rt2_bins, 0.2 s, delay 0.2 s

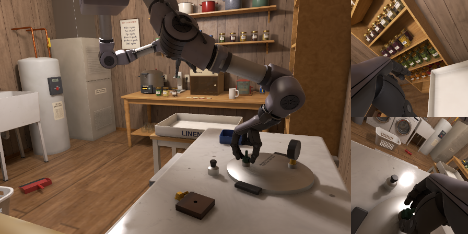R 302 -492 909, 0 -1 -100, -31 95 -1, 28, tips 15 25 124, 22 69 125, 5 69 125, -11 40 66, -27 37 59. L 487 327 1105, 22 0 -98, -95 24 -21, 96, tips 15 12 123, 26 -105 124, 5 -106 125, -16 -106 122, -40 -102 103. Base. Camera -149 -1054 1210, 36 90 -24, 92 -38 -3

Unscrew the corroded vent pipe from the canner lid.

0 129 129 128 128 128 41 180 128 128 128 128 128 128 128 128 128 128 128 128 128 128 128 128 128 128 128 128 128 0 128 128 128 128 128 128 128 128 128 128 128 128 128 128 128 128 128 128
